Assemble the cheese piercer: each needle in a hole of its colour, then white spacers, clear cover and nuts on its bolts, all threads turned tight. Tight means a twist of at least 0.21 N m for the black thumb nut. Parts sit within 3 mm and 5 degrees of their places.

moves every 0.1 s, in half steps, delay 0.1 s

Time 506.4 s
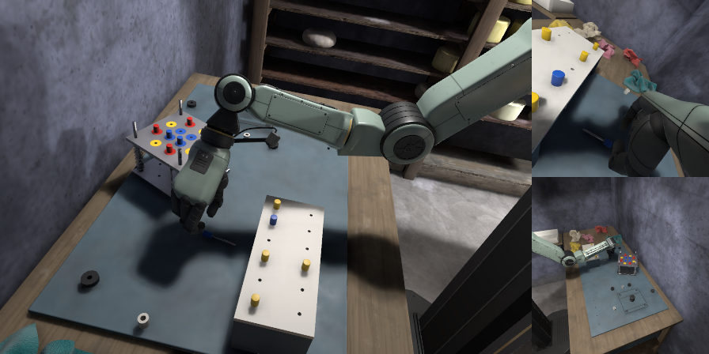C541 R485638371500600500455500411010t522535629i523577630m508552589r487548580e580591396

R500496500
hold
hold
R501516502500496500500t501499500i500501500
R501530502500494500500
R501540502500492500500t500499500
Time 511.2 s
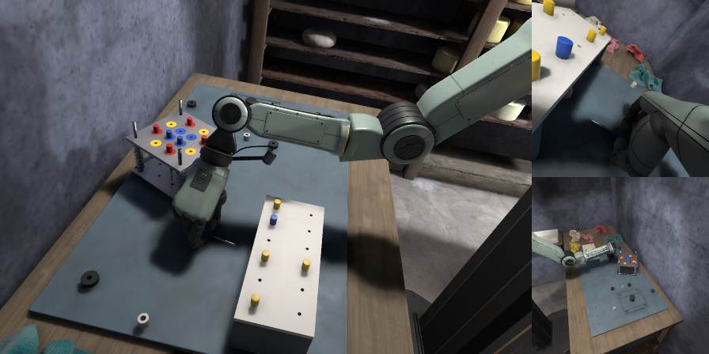C541 R485651371500600500455500411002t522540629i525569631m508553578r487550569e580591396

Rt500499500i500502500
Rt500495500i499506500m500500501r500500501
Ri499507500m500499506r500499505
Rt500497500m500499508r500499507
Rm500500507r500499507
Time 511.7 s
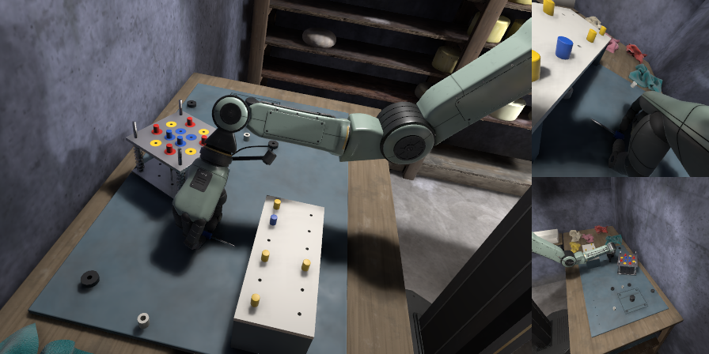C541 R485651371500600500455500411009t522535629i524576631m508553582r487550572e580591396

Rm500500505r500499505
Rm500500503r500499503
Rm500500502r500500502
Rr500500501
Rm500500501
hold
R500492500
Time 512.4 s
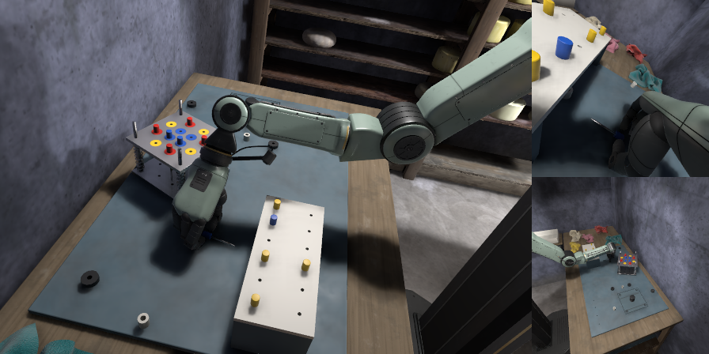C541 R485650371500600500455500411010t522535629i524577631m508552589r487548579e580591396

R500478500
R500464500
R501454502
R500454500
R500460500
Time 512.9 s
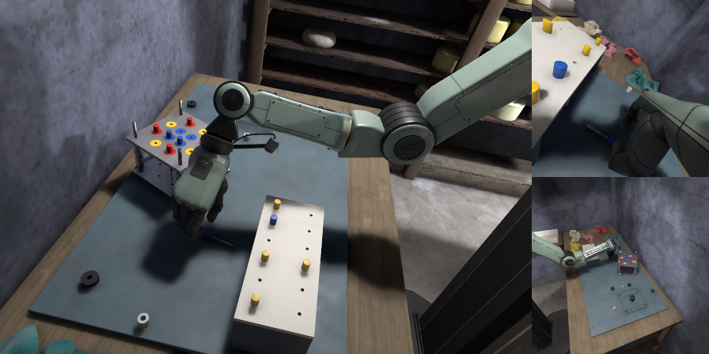C541 R485642371500600500455500411010t522535629i524577631m508552589r487548579e580591396

R500474500
R500488500
R500498500
hold
hold
R500516500500498500500i499501500
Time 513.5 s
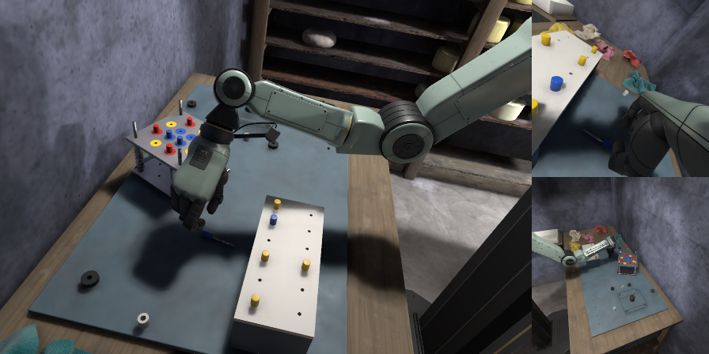C541 R485637371500600500455500411010t522535629i524577631m508552589r487548579e579591396

R498532501500494500500
R498540501500492500500i500501500
R496540501500492500500
R497538500
R500530500
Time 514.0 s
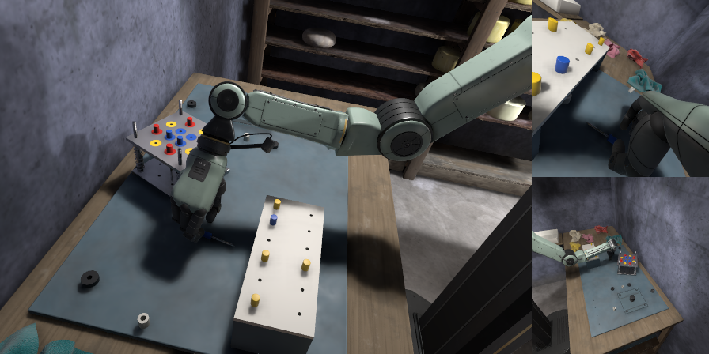C541 R484645372501600500460500408011t522535629i523578631m508552589r487548579e577589396

R502524499
R500516500
R500508500
hold
hold
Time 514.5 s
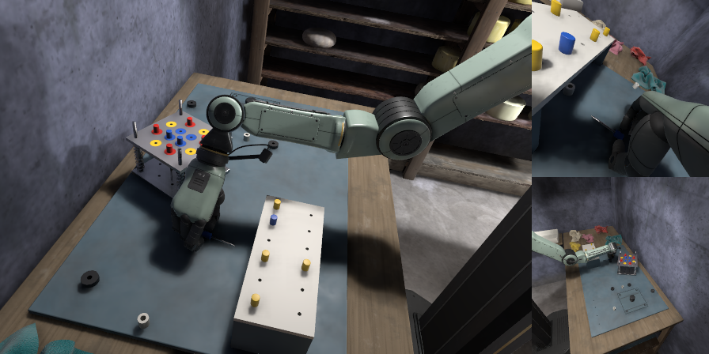C541 R484651371501600500460500408011t522535629i524578631m508552589r487548579e577589396

hold
Rt500504500i500496500
Rt500505500i500495500
Ri500495500
Ri500495500
Ri500495500
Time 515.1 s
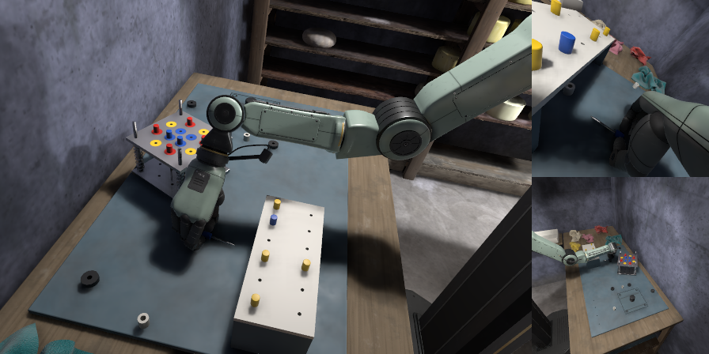C541 R484651371500600500460500408004t522540629i524573631m508552589r487548579e577589396

Rt500501500i501495500
Rt500503500i501495500
Rt500500499i500499499
Rt500502498i500498498m500500499r500500499
Rt501503498i501497498m500500496r500500496
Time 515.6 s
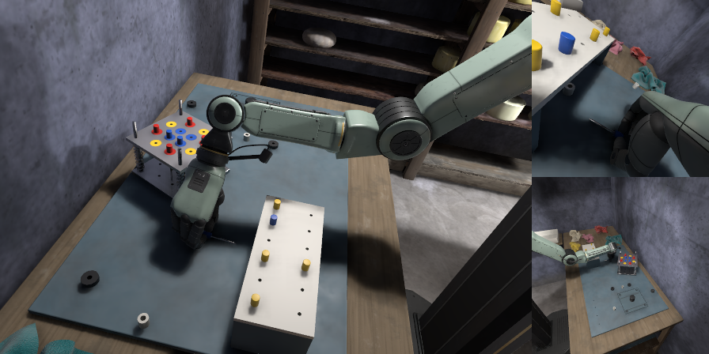C541 R484651371500600500460500408001t522540629i524568631m508552589r487548579e577589396

R500496500
R500486500t501504499i501496499m500500496r500500496
R500480500m500500496r500500497
R501480502m500500496r500500497
R500476500i500496498m500500496r500501497
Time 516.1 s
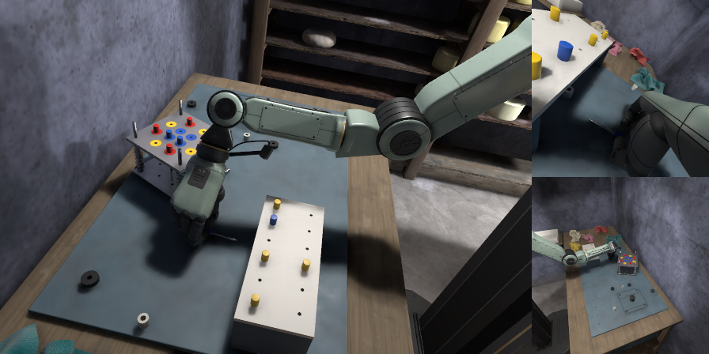C541 R484648371500600500460500408000t522541628i525568631m508553583r487548574e577589396

R500468500
R502468499500504500500m500501497r500501498
R503478500500508500500
R504500499500506500500r500501498
R503524500500506500500
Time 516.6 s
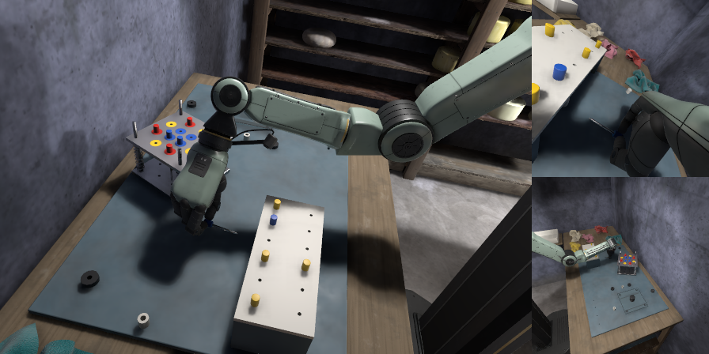C541 R485641372500600500457500410000t522541628i525567631m508554578r487550570e578590396

R502536499
R500532500
R500522500
R500518500
R500514500
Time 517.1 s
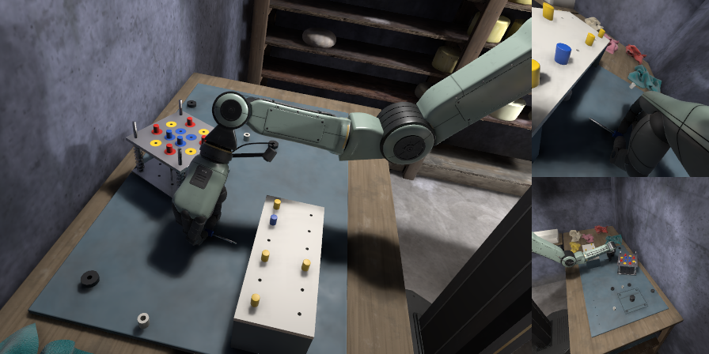C541 R485649371500600500455500411000t523541628i525567631m508554578r487551569e580591396

hold
R500502500
R500500500
hold
Rt500502499i500498499
Rt500499500i500499500
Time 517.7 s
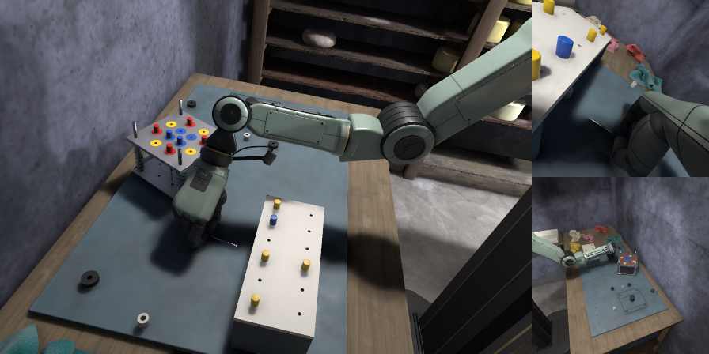C541 R485651371500600500455500411000t523541628i525567631m508554578r487551569e580591396

Ri500501500
Rt500499500
Rt500499500i500502500
Rt500498500i500502500
Rt500495500i499505500m500500501r500500501
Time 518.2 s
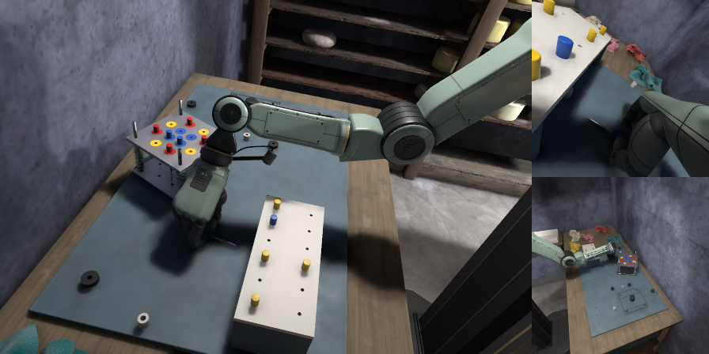C541 R485651371500600500455500411002t522540628i524569631m508554578r487551569e580591396

Rt500494500i499508499m500499505r500499505
Rt500497500m500499508r500499507
Rm500500507r500499507
Rt500501500m500500505r500499505
Rm500500503r500499503
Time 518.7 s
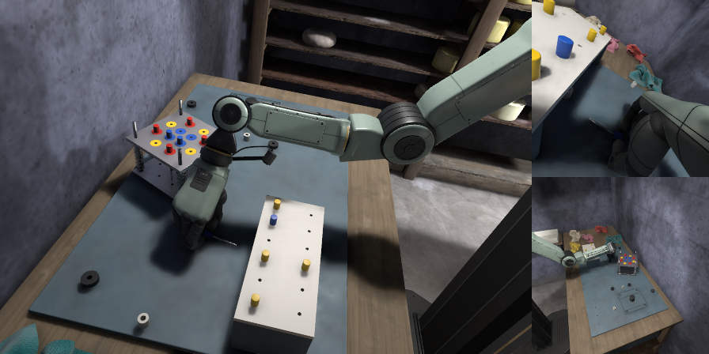C541 R485651371500600500455500411011t522535628i523577630m508553586r487549576e580591396

Rm500500502
Rr500500501
Rm500500501
hold
R500492500
R500478500
R500464500
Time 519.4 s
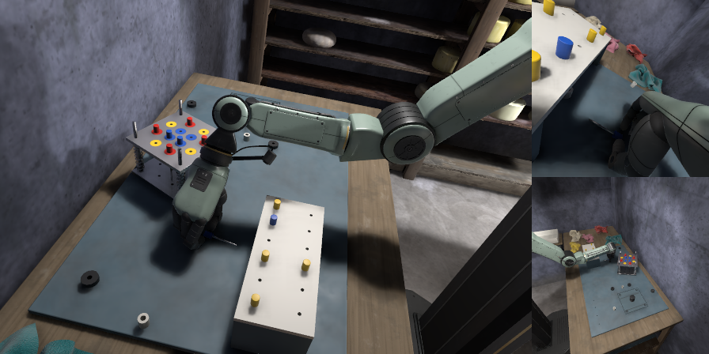C541 R485650371500600500455500411010t522535628i523577630m508552589r487548579e580591396

R500454500
R500454500
R500460500
R500472500
R500488500
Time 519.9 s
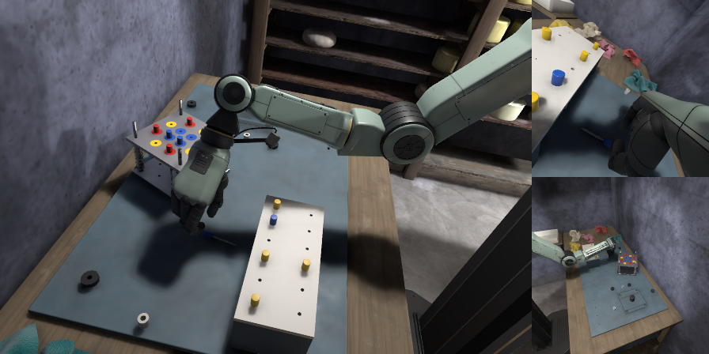C541 R485639371500600500455500411010t522535628i523577630m508552589r487548579e579591396

hold
hold
hold
R501514502500498500500t500499500i500501500
R501530502500494500500
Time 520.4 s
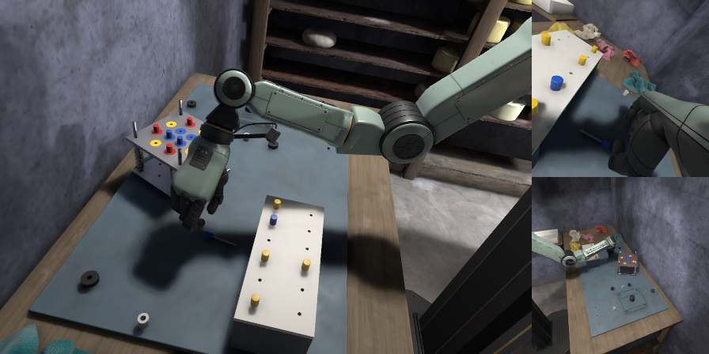C541 R485637371500600500455500411010t522535628i523577630m508552589r487548579e579591396

R503540500500492500500
R503542500500492500500
R503538500
R500532500
R500524500
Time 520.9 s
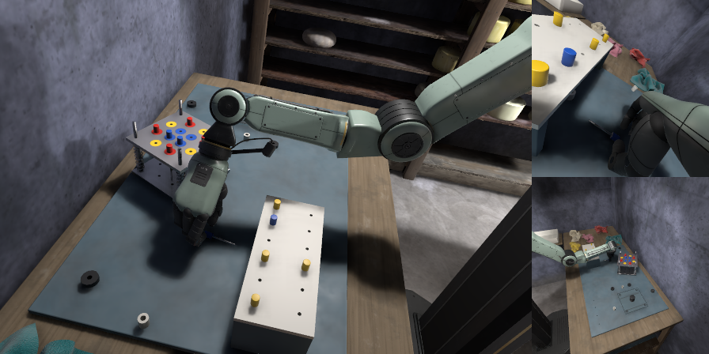C541 R485648372500600500460500408012t522535628i523578630m508552589r487548579e578590396

R500516500
R500508500
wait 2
Rt500501500i500499500
Rt500505500i500496500
Ri500496500
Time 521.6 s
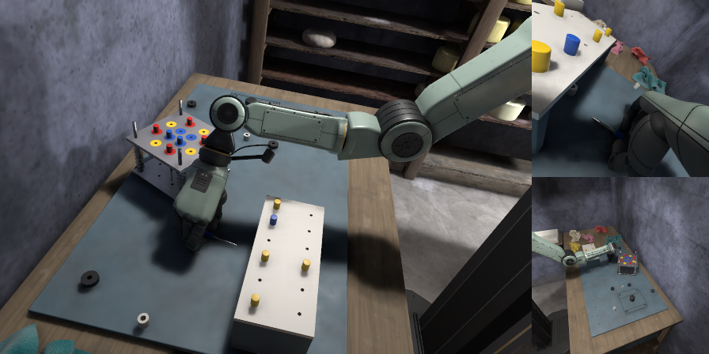C541 R485651372500600500460500408011t522535628i523578630m508552589r487548579e578590396

Ri500495500
Ri500495500
Ri501495500
Rt500501500i501495500
Rt500503500i501495500
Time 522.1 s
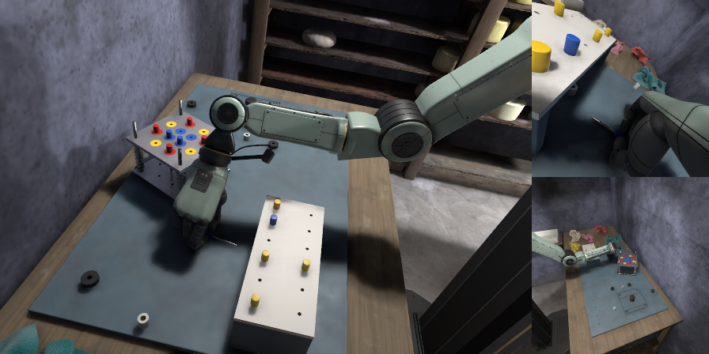C541 R485651372500600500460500408003t522540628i524571630m508552589r487548579e578590396

Rt500504500i499500500
Rt500501499i500499499
Rt501502498i501497498m500500497r500500497
Ri501496498m500499496r500500496
Rt500503499i500496499m500500496
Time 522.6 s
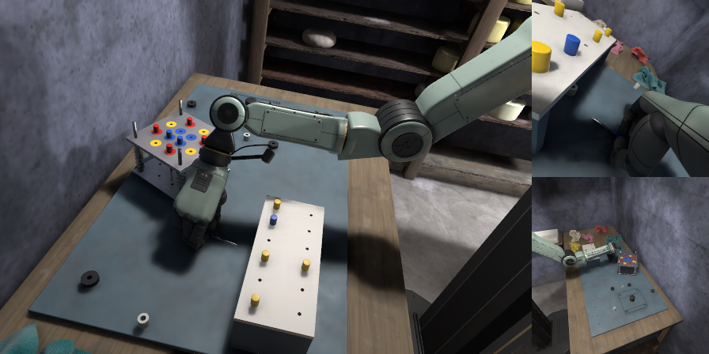C541 R485651372500600500460500408000t522541628i525568630m508553589r487548579e578590396

R500492500m500500496r500500497
R500482500m500500496r500500497
R500478500t501504499i501496498m500500496r500500497
R500478500m500500496r500501497
R500472500
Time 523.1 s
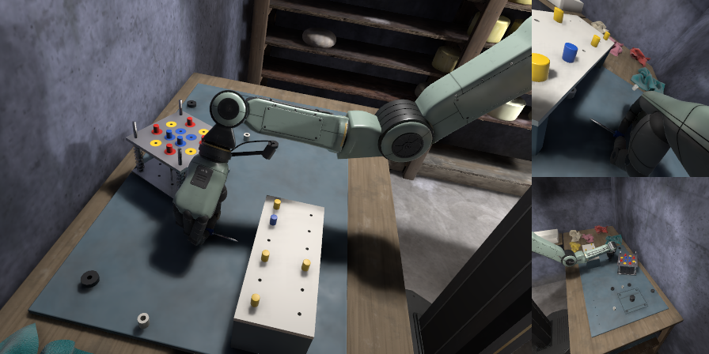C541 R485648372500600500460500408000t522541628i525567631m508552582r487549573e578590396

R500468500m500501498r500501498
R499474498500506500500
R499486498499508498500m500501499r500501498
R499512498499508498500
R497532500500506500500
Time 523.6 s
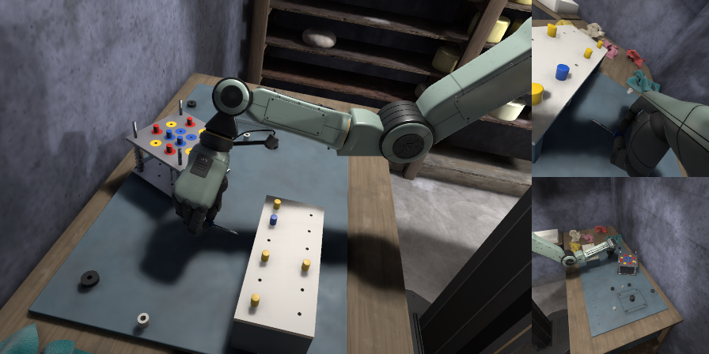C541 R485642371500600500457500410000t522541628i525567631m508553578r487550570e579591396

R500534500
R500526500
R500522500
R500518500
R500510500
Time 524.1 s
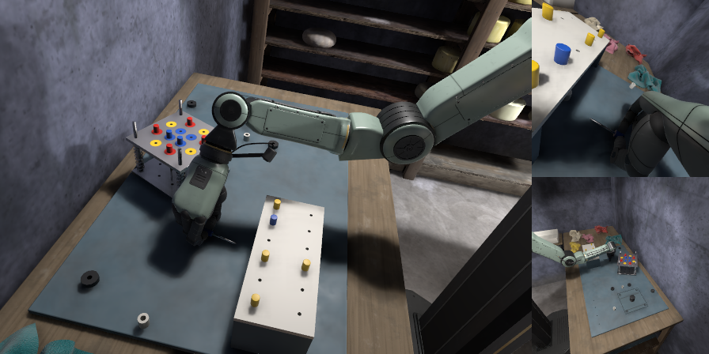C541 R485649371501600500455500411000t522541628i525567631m508554578r487551569e580591396

hold
hold
hold
Rt500502499i500498499
Rt500500501i500499500
Rt500499500i500501500
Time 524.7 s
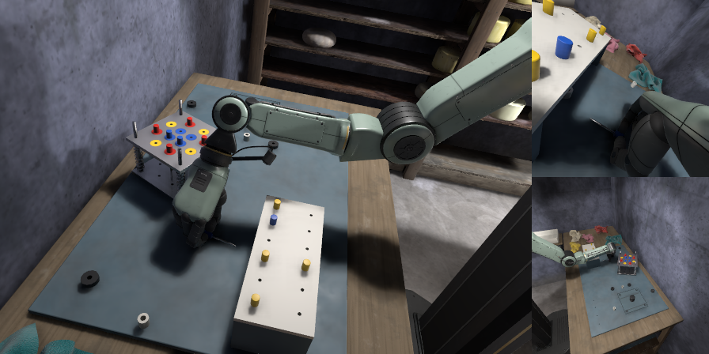C541 R485651371500600500455500411000t522541628i525567631m508554578r487551569e580591396

hold
Rt500499499i500501499
Rt500498500i500502500
Rt500495500i499505500m500500501r500500501
Rt500494500i499508500m500499505r500499505
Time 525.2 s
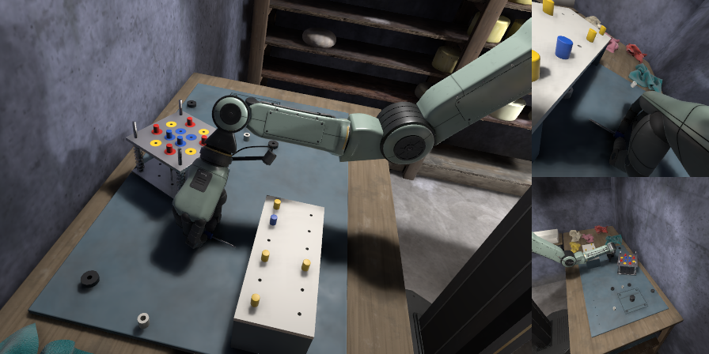C541 R485651371500600500455500411004t522539629i525570631m508554578r487551569e580591396

Rt500497500m500500507r500499506
Rm500500507r500499507
Rm500500506r500499506
Rt501501500
hold
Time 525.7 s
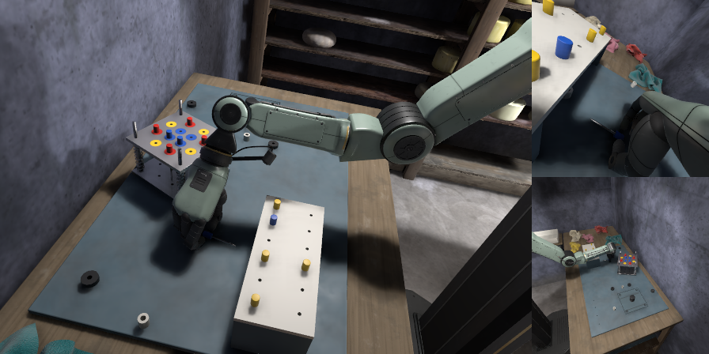C541 R485651371500600500455500411011t522535629i524577631m508553588r487549578e580591396

Rt500501500m499500501
hold
R500498500
R500490500
R500478500
R500466500
R500454500
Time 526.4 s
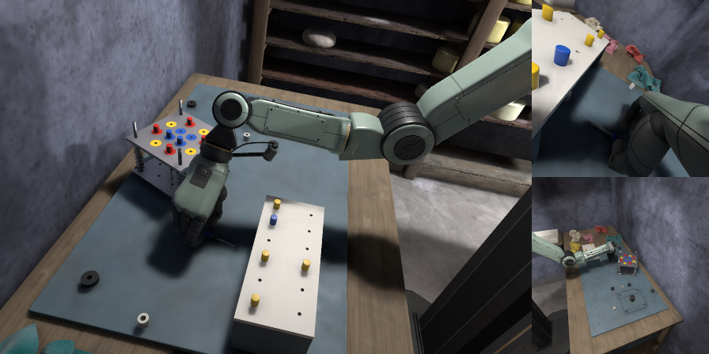C541 R485647371500600500455500411010t522536629i524577631m507553589r487549579e580591396

R500454500
R500460500
R500472500
hold
hold
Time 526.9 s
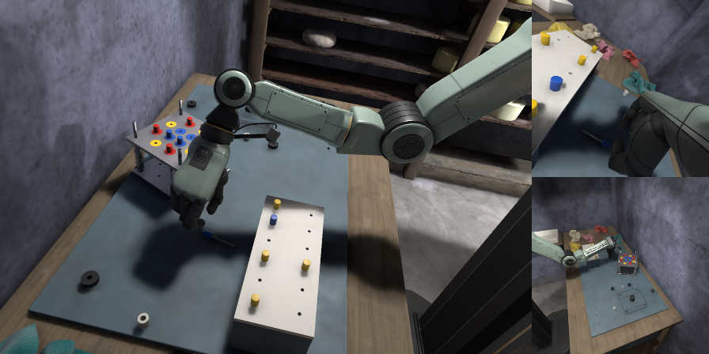C541 R485637371500600500455500411010t522536629i524577631m507553589r487549579e579591396

hold
hold
R501516502500498500500t500499500i500501500
R501530502500496500500
R501540502500496500500
R500542503500496500500
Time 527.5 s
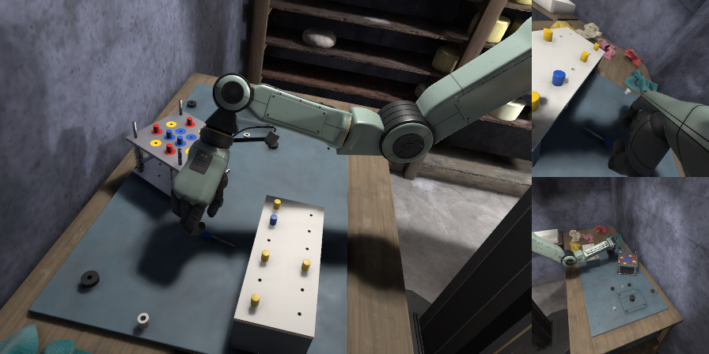C541 R485640372501600500456500410011t522535629i524578631m507553589r487549579e579591396

R501538502500496500500
R500530500
R500524500
R500516500
R500508500
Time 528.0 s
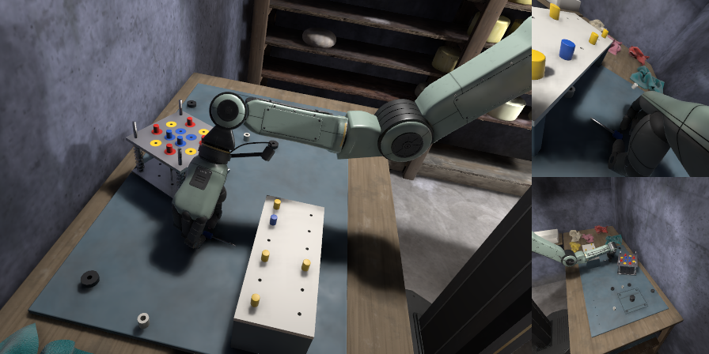C541 R485650372501600500458500409011t522535629i524578631m507553589r487549579e578590396

hold
hold
Rt500502500i500498500
Rt500505500i500495500
Ri500495500
Ri500495500
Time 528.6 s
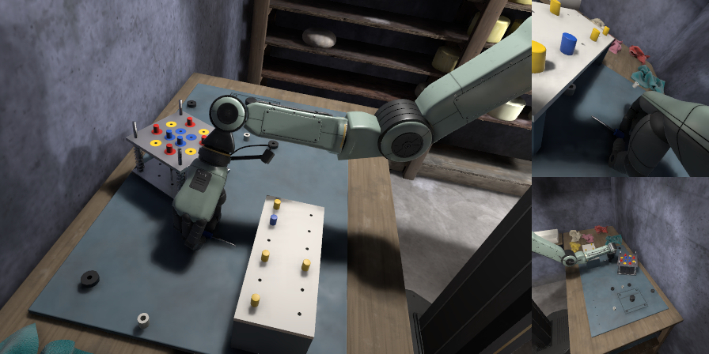C541 R485651372500600500458500409006t522538629i524575631m507553589r487549579e578590396

Ri501495500
Rt500501500i501495500
Rt500502500i501495500
Rt500504500i500499500
Rt500500499i500499499
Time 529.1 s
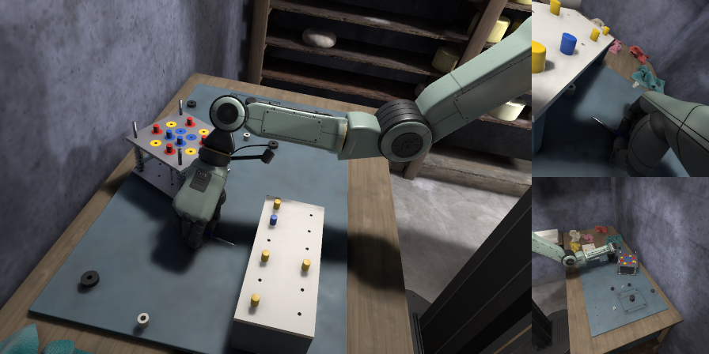C541 R485651372500600500458500409001t522541629i525569631m507553589r487549579e578590396

Rt500502498i500496497m501500497r500500498
R500498500m501500496r500500496
R500490500t501504499m500500496
R500480500i501497499m500500496r500500497
R500476500m500500496r500500497
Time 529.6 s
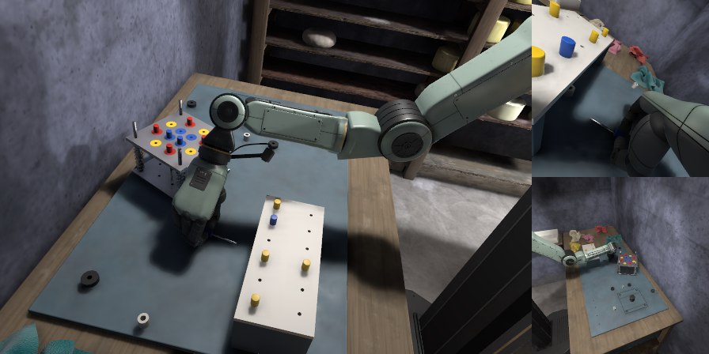C541 R485650372500600500458500409000t522541628i525568630m508553585r487549575e578590396

R500474500m500500496r500500497
R500466500500502500500i500497499m500500496r500501497
R502464499500504500500
R500490497500504500500r500501498
R500520497500504500500
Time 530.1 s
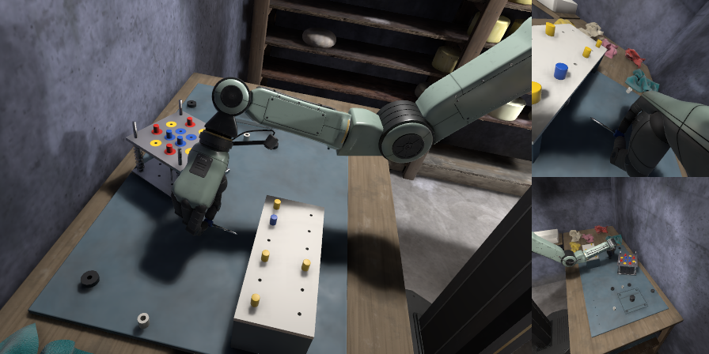C541 R485641372500600500457500410000t522541629i525568630m508553579r487550571e579591396

R500532500m500501499r500501498
R500532500500502500500
R500528500
R500522500
R500510500
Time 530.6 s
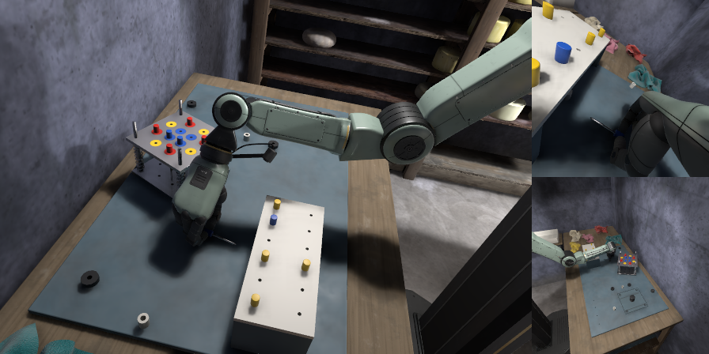C541 R485650371500600500455500411001t522541629i525568630m508554578r487551569e580591396

R500504500
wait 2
R500498500t500502499i500498499
Rt500501500i500499500
Rt500499500i500501500
hold
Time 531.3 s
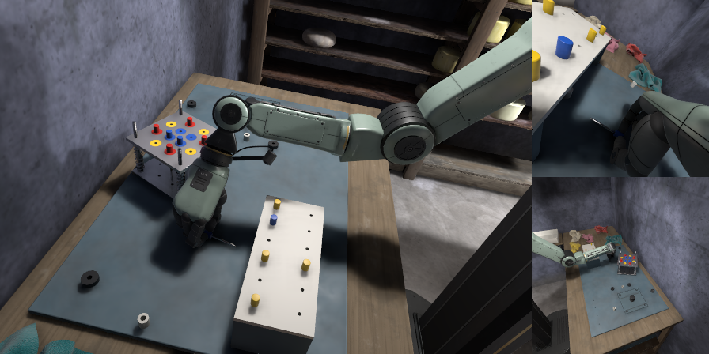C541 R485651371500600500455500411001t522541629i524568631m508554578r487551569e580591396

Rt500499500i500501500
Rt500499500i500501500
Rt500497500i499503500
Rt500494500i499508500m500499503r500499503
Rt500496500m500499506r500499506
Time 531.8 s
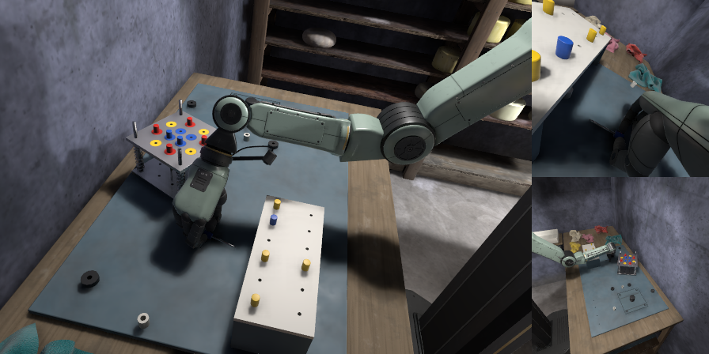C541 R485651371500600500455500411004t522539629i524570631m508554578r487551569e580591396

Rm500499509r500499507
Rr500499506
Rm500500505r500499504
Rr500499503
hold
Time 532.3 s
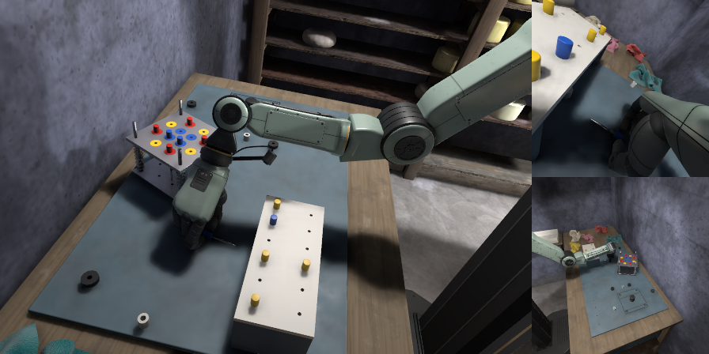C541 R485651371500600500455500411011t522535629i523577631m508552588r487549578e580591396

Rt500501500
hold
R500496500
R500484500m500500501
R500472500
R500460500
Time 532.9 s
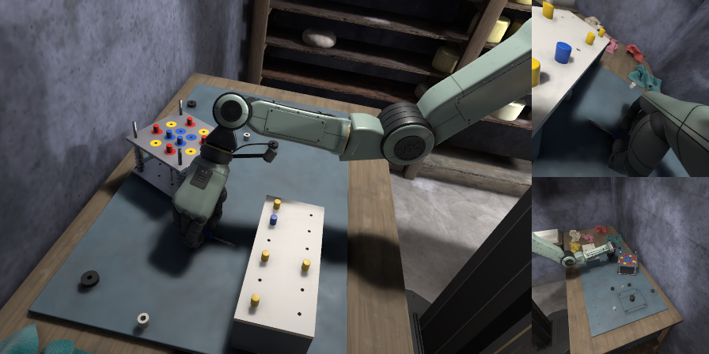C541 R485648371500600500455500411010t522536629i523577631m508552589r487548579e580591396

R500452500
R500456500
R500466500
R500480500
hold
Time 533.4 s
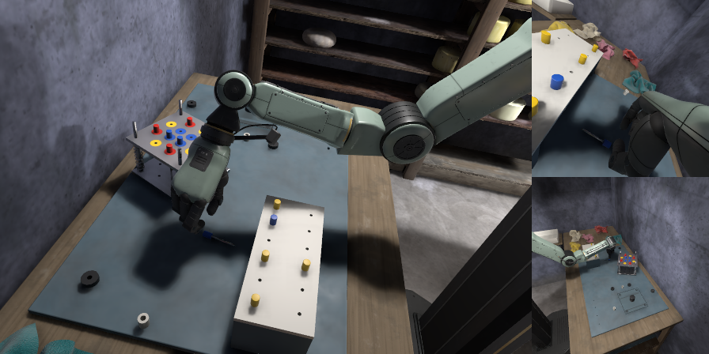C541 R485637371500600500455500411010t522536629i523577631m508552590r487548579e579591396

hold
R498516501500498500500t500499500i500501500
R500532503500496500500
R501540502500496500500
R501542502500496500500
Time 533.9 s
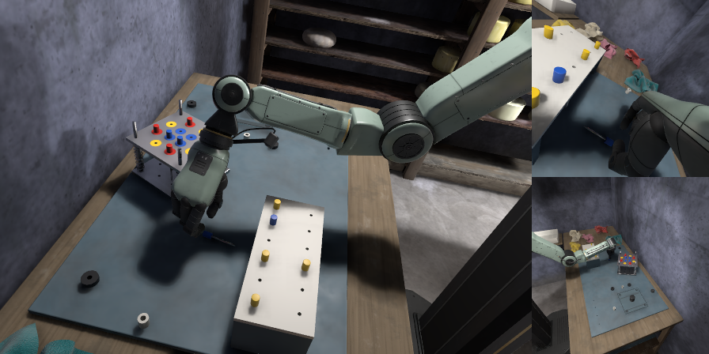C541 R485642372500600500456500410011t522535629i523578631m508552590r487548579e579591396

R501538502500496500500
R500530500
R500524500
R500518500
hold
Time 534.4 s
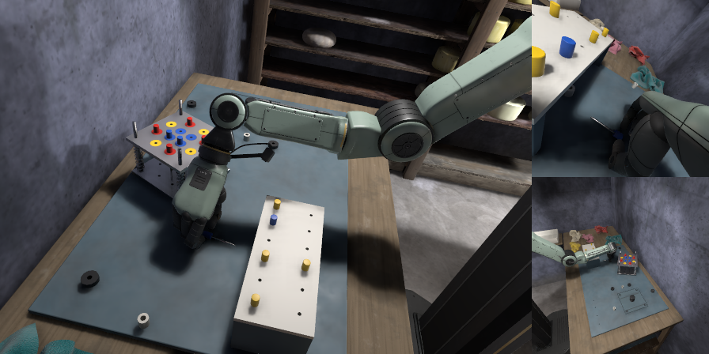C541 R485651372500600500458500409011t522535629i523578631m508552590r487548579e578590396

hold
R500500500
hold
Rt500502500i500498500
Rt500505500i500495500
Ri500495500
Ri501495500
Ri501495500
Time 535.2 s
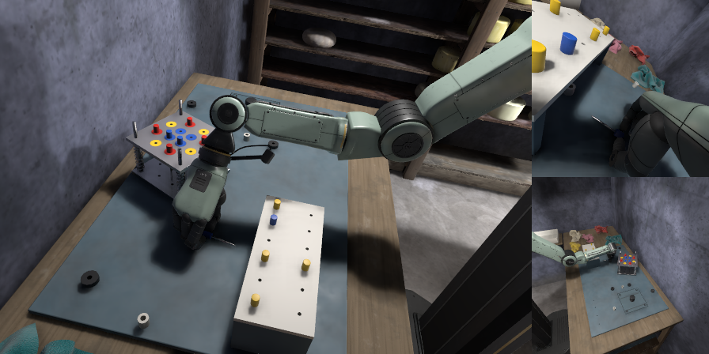C541 R485651372500600500458500409005t522539629i524574631m508552590r487548579e578590396

Rt500501500i501495500
Rt500502500i500495500
Rt500504500i500499500
Rt500501499i500498499m500500499
Rt501502498i501497498m500500496r500500497
